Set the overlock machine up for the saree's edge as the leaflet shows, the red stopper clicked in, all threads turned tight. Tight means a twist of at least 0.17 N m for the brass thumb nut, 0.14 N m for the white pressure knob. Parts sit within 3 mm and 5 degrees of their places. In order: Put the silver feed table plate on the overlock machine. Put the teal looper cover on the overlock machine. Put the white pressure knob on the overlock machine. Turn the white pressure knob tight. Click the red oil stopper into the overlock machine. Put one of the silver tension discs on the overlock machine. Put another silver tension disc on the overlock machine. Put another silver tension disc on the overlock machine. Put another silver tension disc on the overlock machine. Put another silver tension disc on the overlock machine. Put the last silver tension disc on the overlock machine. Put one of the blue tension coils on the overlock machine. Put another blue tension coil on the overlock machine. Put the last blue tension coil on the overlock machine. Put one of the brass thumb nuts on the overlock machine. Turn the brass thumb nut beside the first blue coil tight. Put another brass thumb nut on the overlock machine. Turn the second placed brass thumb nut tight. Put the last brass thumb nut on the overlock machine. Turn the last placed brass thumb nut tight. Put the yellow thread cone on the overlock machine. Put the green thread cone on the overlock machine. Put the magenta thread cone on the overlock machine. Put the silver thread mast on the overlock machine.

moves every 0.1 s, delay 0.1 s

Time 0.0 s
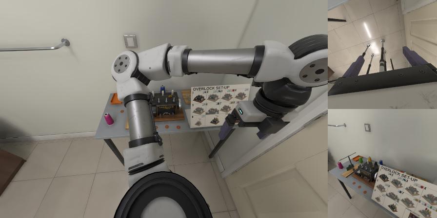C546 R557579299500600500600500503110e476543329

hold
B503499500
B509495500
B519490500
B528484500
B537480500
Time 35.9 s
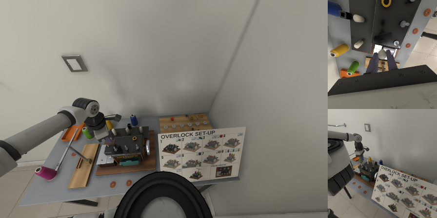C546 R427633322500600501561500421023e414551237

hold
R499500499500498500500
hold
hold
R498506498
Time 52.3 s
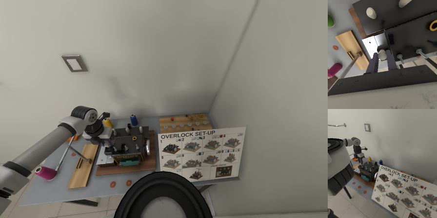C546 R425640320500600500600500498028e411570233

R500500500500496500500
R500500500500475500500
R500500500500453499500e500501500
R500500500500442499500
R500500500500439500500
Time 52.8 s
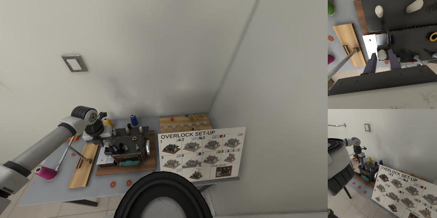C546 R425640320500600500591499542033e411570232

R500500500500439500500
R500500500500439500500
R499500500500439500500
R499500500500439500500
R500500500500440500500e500499500
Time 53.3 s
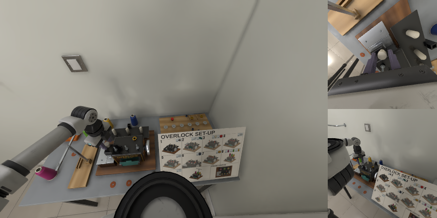C546 R425640320500600500501500600033e411567233

R500500500500440500500
R500500500500439500500
R500500500500439500500
R500500500500439500500
R500500500500439500500
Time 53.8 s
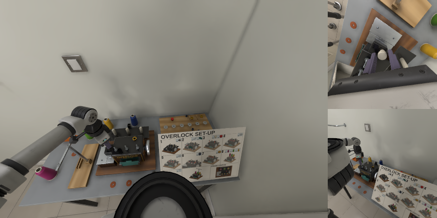C546 R425640320500600500410500545033e411565233

R500500500500440500500
R500500500500440500500
R500500500500439500500
R500500500500439500500
R500500500500439500500e501496500
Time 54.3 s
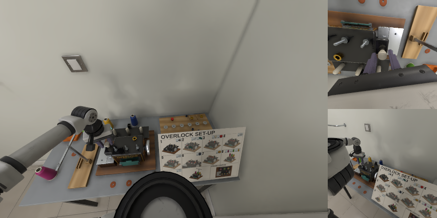C546 R425640320500600500421500439033e412561234

R500500500500439500500
R500500500500439500500
R500500500500440500500
R500500500500440500500
R500499500500443500467
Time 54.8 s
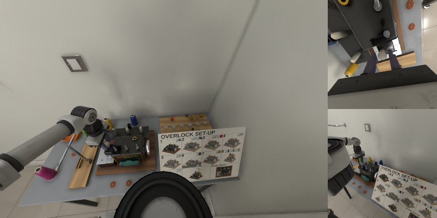C546 R425640320500600500520500402033e413557235

R500499500500464500500
R500500500500487500500e500500501
hold
hold
hold
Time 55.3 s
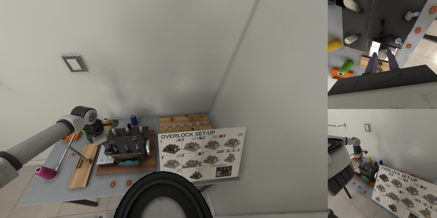C546 R425640320500600500560500420023e413556235

hold
hold
R500500500500525500500
R500500500500549500500
R500500500500559500500
R500500500500561500500e498510499
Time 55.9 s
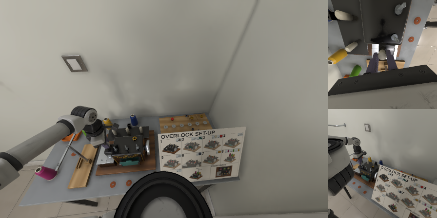C546 R425640320500600500507500400023e413558235

R500500500500561500500
R500500500500561500500
R500501500500561500500
R500501500500561500500
R500501500500560500500
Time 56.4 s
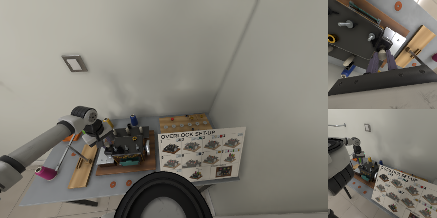C546 R425640320500600500419500441023e412562234

R500501501500560500500e498511498
R500501501500561500500
R500501501501561500500
R500501501501561500500
R500501501500561500500
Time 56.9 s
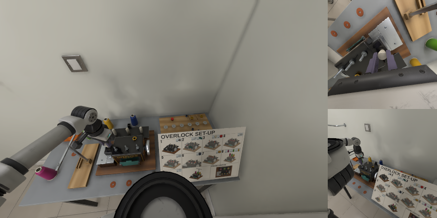C546 R425640320500600500412500547023e411566233

R500501501500561500500
R500501501500561500500
R501501500500561500500
R501501500500561500500
R501501500500560500500e499509498
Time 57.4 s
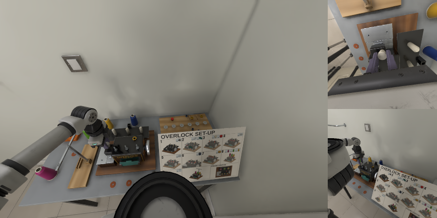C546 R425640320500600500504500600023e411567233

R501501500500560500500
R501501500500561500500
R501501500500561500500
R500501500500561500500
R500501500500557500510
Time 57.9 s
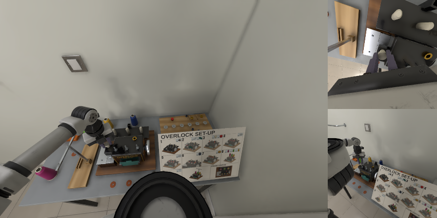C546 R425640320500600500596500529023e411570233

R500501500500536500509
R500501500500513500500
hold
R500500500500496500500
R500500500500475500500
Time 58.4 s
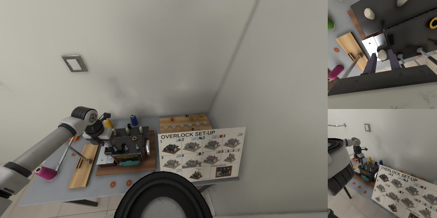C546 R425641320500600500600500500032e411570232

R500500500500452500500
R500500500500441500500e500500500
R500500500500440500500
R500500500500440499500
R500500500500439499500
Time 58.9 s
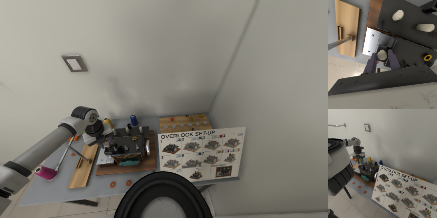C546 R425640320500600500554500584032e411569233

R500500500500439500500
R500500500500439500500
R500500500500439500500
R500500500500439500500
R500499500500440500500
